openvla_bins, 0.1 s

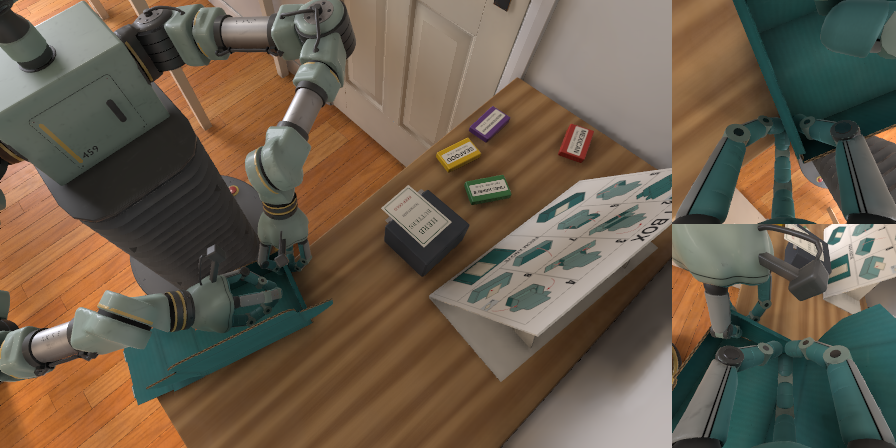R -111 122 726, 77 -5 64, 42 79 -45, 4, tips 0 -11 144, 10 4 143, -7 6 143. L -94 81 828, 2 72 70, -83 40 -39, 5, tips 0 18 145, 7 -3 144, -5 -5 144. Base. Camera 804, -7 -42 -90

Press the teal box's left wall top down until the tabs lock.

119 129 129 127 119 121 148 128 128 128 131 131 128 126 129 128 128 128 128 128 128 128 1 128 127 128 128 128 127 128 128 127 128 128 128
